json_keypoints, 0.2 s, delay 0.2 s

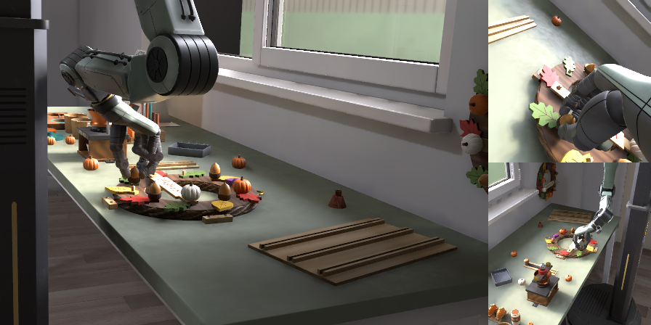R 170 146 55, 1 0 -100, 100 8 1, 13, tips 19 39 148, 31 70 150, 7 72 149, -14 52 68. Base. Camera -261 -1231 380, 45 87 -20, 89 -45 5
{"arm": {"points": [169.5, 145.8, 175.1, 154.2, 144.9, 55.0, 186.8, 147.4, 55.2], "thumb": [18.8, 38.8, 147.8], "index": [31.1, 69.7, 149.7], "middle": [6.6, 71.6, 148.6], "ring": [-13.6, 51.8, 67.7]}, "base": [0.0, 0.0, 0.000]}

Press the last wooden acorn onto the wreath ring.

{"arm": {"points": [169.8, 144.8, 174.4, 159.1, 143.4, 54.5, 179.0, 145.0, 54.4], "thumb": [20.9, 56.0, 142.8], "index": [29.2, 61.8, 146.7], "middle": [7.5, 61.7, 145.9], "ring": [-13.6, 52.8, 66.4]}, "base": [0.2, 0.0, 0.000]}
